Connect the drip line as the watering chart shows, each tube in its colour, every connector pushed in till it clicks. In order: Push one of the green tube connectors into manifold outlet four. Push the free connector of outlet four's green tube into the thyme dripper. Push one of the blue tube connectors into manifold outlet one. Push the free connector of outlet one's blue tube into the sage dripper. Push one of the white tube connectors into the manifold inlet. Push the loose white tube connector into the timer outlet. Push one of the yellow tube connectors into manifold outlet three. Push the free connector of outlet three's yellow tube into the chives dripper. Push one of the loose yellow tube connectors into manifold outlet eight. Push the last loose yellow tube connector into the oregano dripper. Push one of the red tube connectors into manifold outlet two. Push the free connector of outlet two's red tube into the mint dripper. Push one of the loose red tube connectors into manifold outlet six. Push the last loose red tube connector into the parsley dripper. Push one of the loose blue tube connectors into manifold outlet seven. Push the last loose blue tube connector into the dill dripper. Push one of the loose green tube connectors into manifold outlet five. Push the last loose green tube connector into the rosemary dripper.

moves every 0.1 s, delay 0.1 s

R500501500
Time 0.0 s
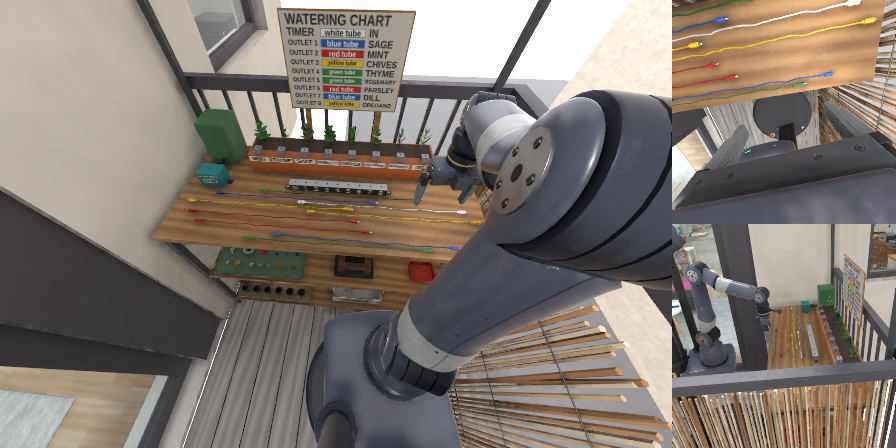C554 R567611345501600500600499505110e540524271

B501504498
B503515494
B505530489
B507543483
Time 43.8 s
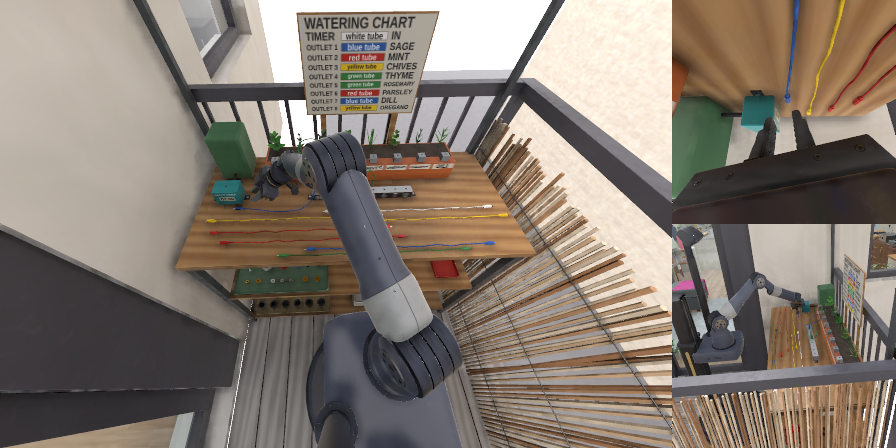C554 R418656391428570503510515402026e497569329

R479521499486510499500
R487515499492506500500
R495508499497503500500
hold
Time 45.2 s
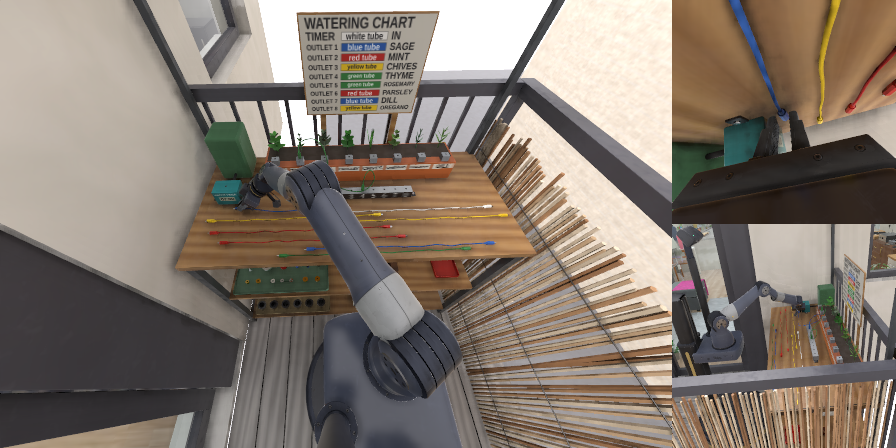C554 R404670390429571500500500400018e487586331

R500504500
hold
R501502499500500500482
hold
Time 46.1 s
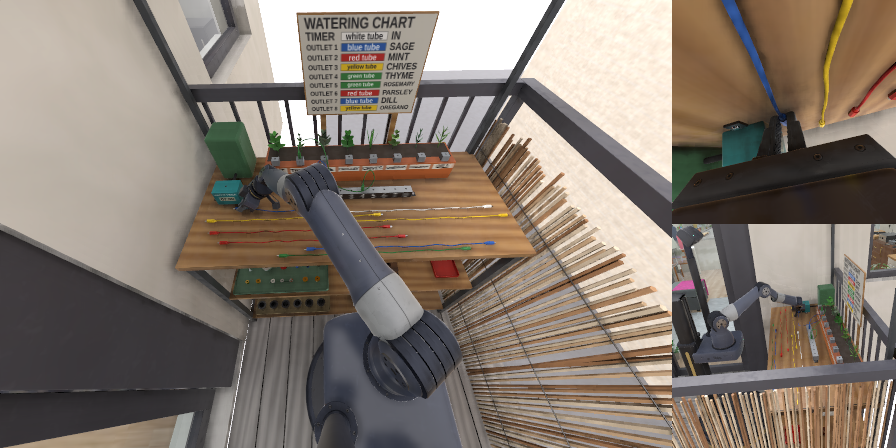C554 R403670391429571500500501400011e487586332

R501477499499499493500
R503466502500500488500
R506466503501500485500
R505478503501500489500
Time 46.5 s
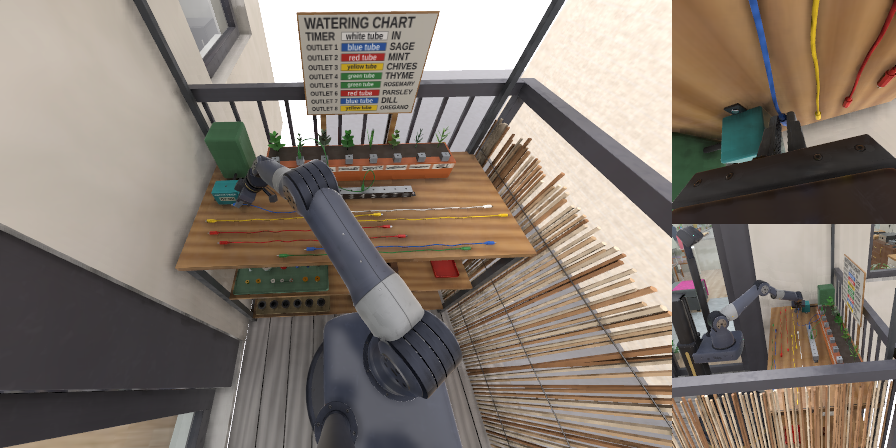C554 R404660391439579500500500400011e487581329

R503493501500500495500
hold
hold
R507494499500498497500
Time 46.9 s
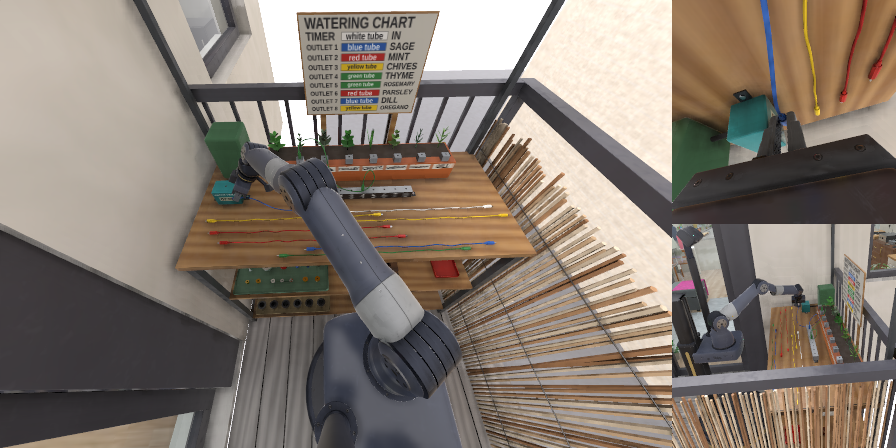C554 R406656391445584500500500400011e486581328

R516485498500495492500
R528472497501491486500
R539462496502488479500
R546455496503486475500
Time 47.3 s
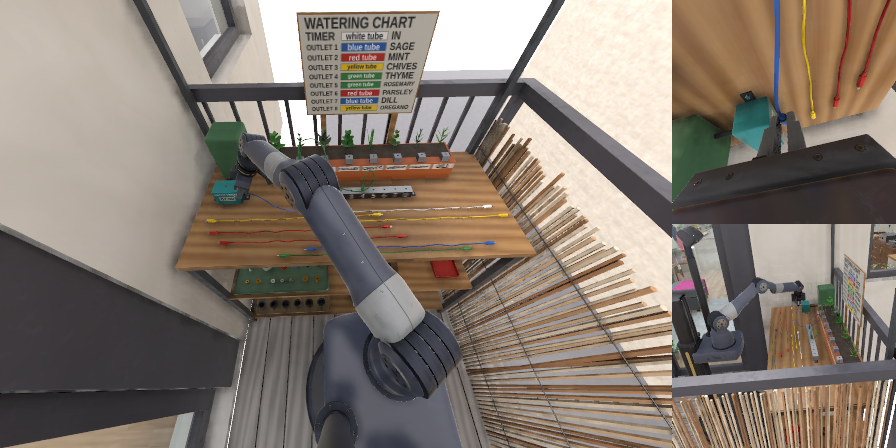C554 R414648391459591496510501400011e488575327

R548453496505485474500
R550453496506485474500
R551452496507485474500
R550453498509485475500
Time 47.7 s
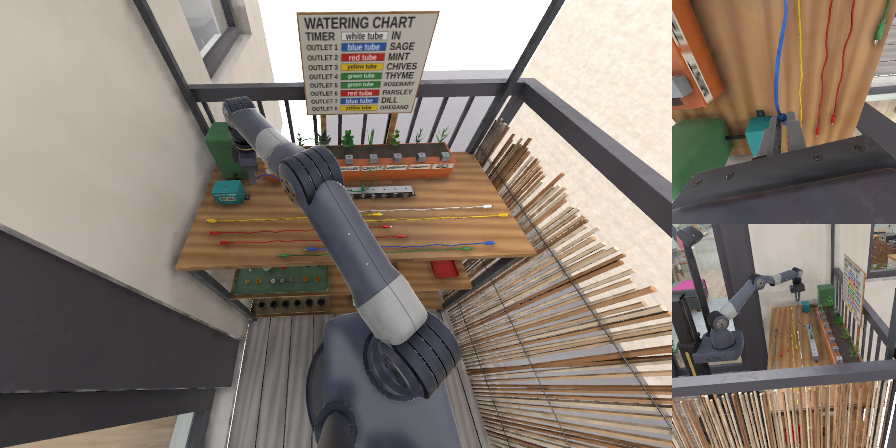C554 R435627389496600500531501405011e489567322

R549456502510485476500
R547463515510485478500
R546471530510486480500
R545480544510486483500
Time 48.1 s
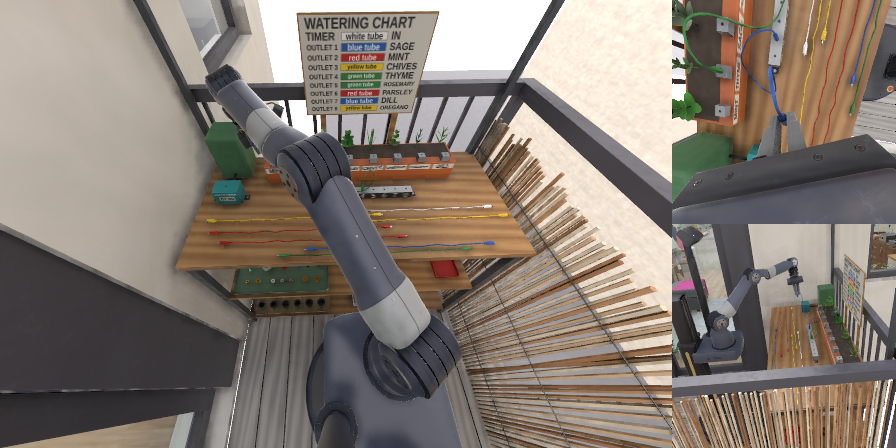C554 R456609394527595517551501414011e492560319

R544485553510486486500
R543488557511487487500
R541492555511487488500
R534507546510488490500
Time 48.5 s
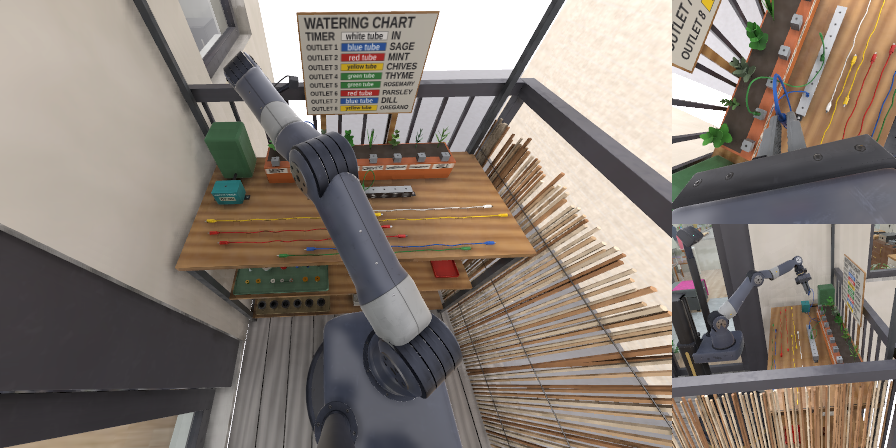C554 R474602416541584536566500425011e497565325

R528524538509490492500
R521542528507492494500
R516554521505493496500
R511554514504494497500
